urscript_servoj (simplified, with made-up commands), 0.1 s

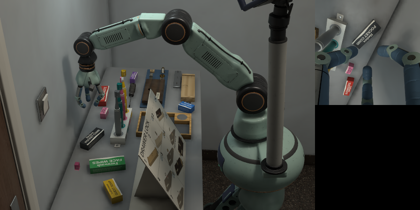R joints 4 37 67 1 67 4, 608 -45 217, 3 0 -100, 99 -14 3, 38, tips 0 -27 146, 24 13 147, -23 13 146. Torso joints 288. Base. Camera 224 1356 1099, 7 -84 -53, -100 -8 0
servoj([0.0763, 0.6432, 1.1735, 0.0138, 1.1698, 0.0647])
rq_move(187)
set_thumb([0.000, -0.027, 0.146])
set_index([0.024, 0.013, 0.147])
set_middle([-0.023, 0.013, 0.146])
set_torso([0.288])
set_base([0.000, 0.000, 0.0000])

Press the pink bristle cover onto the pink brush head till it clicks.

servoj([-0.0027, 0.6804, 1.2247, 0.0050, 1.0729, 0.1720])
set_index([0.024, 0.014, 0.147])
set_middle([-0.024, 0.014, 0.146])
